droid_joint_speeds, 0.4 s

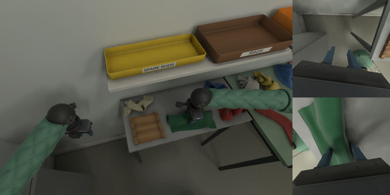R joints 86 39 -88 115 87 -91 -9, 679 -79 16, 0 0 -100, 100 -9 0, 60. L joints 94 74 -87 112 94 -96 29, 676 470 103, 0 0 -100, -17 -98 0, 40. Torso joints 457. Base. Camera 417 211 748, 52 -9 -85, -21 -98 -3

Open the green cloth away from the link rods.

[0.00, 0.00, 0.00, 0.01, -0.01, 0.01, 0.00, 0.50, 0.00, 0.00, 0.00, 0.00, 0.00, 0.00, 0.00, 0.64, 0.000, 0.000, 0.000, 0.000]
